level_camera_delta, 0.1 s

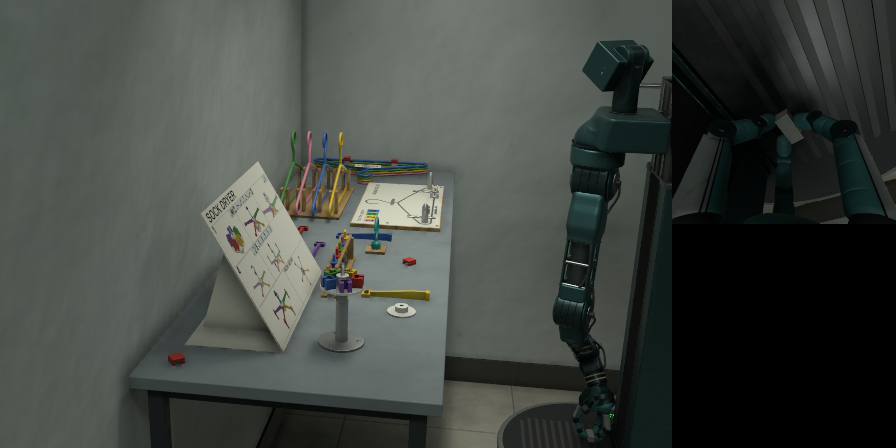R 754 1259 2006, 0 100 0, -37 0 93, 22, tips 0 -20 151, 19 11 152, -15 9 151. Base. Camera 1528, 0 30 95, 100 -1 0

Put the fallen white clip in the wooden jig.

R500487500500500500484t500505499i492496497m504498498 B500500500
